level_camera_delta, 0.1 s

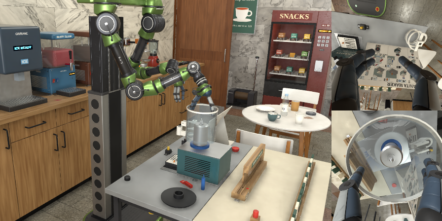R 221 496 1660, 4 100 -5, -71 6 70, 126, tips 0 -62 150, 12 85 142, -12 85 141. L 114 531 2055, 14 99 -8, 46 0 89, 52, tips 0 36 145, 12 -34 147, -12 -34 147. Base. Camera 1623, 1 29 96, 100 -3 0

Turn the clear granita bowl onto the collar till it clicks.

R499511500500500500500t500438448i500545448m500544448 L500500500500500500500t500500500i500500500m500500500 B500500500
